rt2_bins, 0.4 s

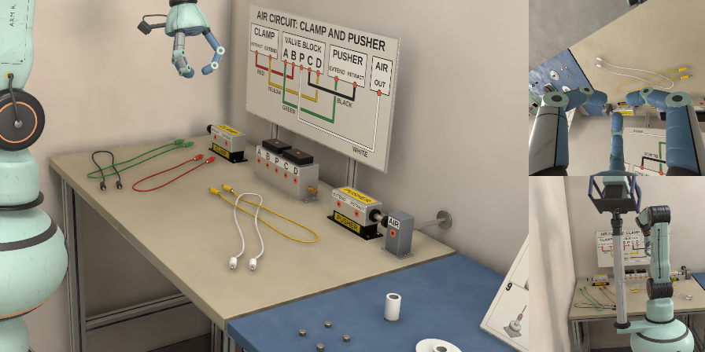R 357 -62 342, 1 -36 -93, 80 57 -21, 29, tips 0 -23 133, 19 11 133, -19 11 133. Base. Camera -370 -1398 671, 53 78 -34, 83 -55 4

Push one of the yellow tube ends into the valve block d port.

0 140 141 122 181 121 102 205 128 128 128 128 128 128 128 128 128 128 128 128
